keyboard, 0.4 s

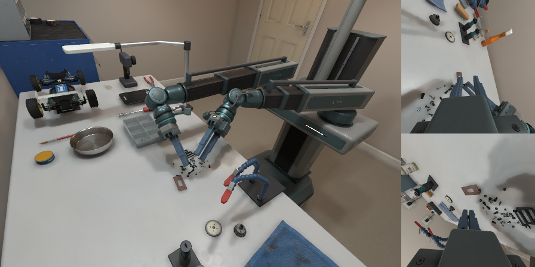R -10 471 452, 49 66 -57, 20 55 81, 4. L 37 433 455, -47 51 -72, -54 -81 -22, 24. Camera 1277, 5 61 79, 100 -9 0

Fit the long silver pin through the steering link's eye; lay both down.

R> d22 w2 k3 q9 j3 x4 L> d9 r9 s49 i11 e1 j17
